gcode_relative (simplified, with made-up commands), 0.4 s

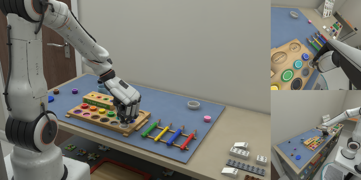R 466 -101 62, -1 9 -100, 13 -99 -9, 0, tips 22 55 176, 23 76 177, 9 62 104, -14 57 93, -30 56 83. Base. Camera -509 -580 677, 84 37 -41, 41 -91 1

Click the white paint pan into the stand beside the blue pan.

G91 G1 X-0.8 Y0.5 Z-9.6
M100 (thumb) 1.5 10.8 -3.7
M100 (index) 2.4 -15.1 -4.9
M100 (middle) 0.0 -1.8 -5.2
M100 (ring) 0.0 0.0 -4.7
M100 (little) 0.7 -0.3 -3.2
